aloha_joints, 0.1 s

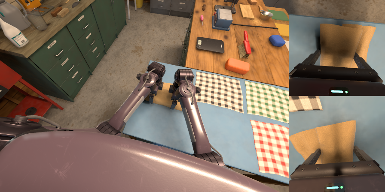R joints 17 -5 -23 86 10 -104 -75, 506 -60 898, 0 0 -100, -100 1 0, 110. L joints 17 -5 -20 86 3 -103 -73, 511 67 897, 0 0 -100, 100 -2 0, 110. Torso joints 822. Base. Camera 121 18 1517, 50 14 -86, 27 -96 0
[0.294, -0.094, -0.351, 1.499, 0.056, -1.805, -1.278, 1.00, 0.295, -0.081, -0.409, 1.507, 0.170, -1.811, -1.307, 1.00, 0.822, 0.000, 0.000, 0.000]

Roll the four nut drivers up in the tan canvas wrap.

[0.294, -0.094, -0.349, 1.500, 0.055, -1.807, -1.279, 0.94, 0.295, -0.083, -0.410, 1.504, 0.170, -1.809, -1.306, 0.94, 0.822, 0.000, 0.000, 0.000]
